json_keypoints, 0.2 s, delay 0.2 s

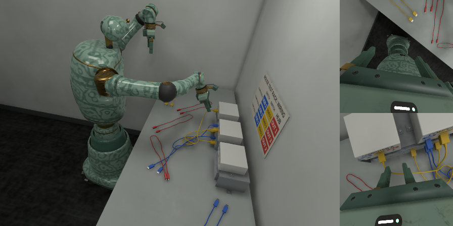R 668 -235 142, 44 -21 -87, -43 -90 0, 33. L 333 106 393, 0 0 -100, 0 -100 0, 110. Base. Camera 215 -1102 793, 18 78 -60, 98 -18 7
{"right": {"points": [614.6, -210.2, 246.8, 678.9, -211.1, 142.1, 656.4, -258.8, 142.0]}, "left": {"points": [333.0, 106.2, 513.5, 332.7, 40.8, 393.7, 332.6, 170.8, 393.3]}, "base": [0.0, 0.0, 0.000]}

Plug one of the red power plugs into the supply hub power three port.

{"right": {"points": [549.1, -276.8, 232.6, 608.7, -296.5, 127.9, 580.3, -331.2, 127.9]}, "left": {"points": [333.4, 105.5, 513.4, 333.3, 40.3, 393.5, 333.1, 170.3, 393.3]}}
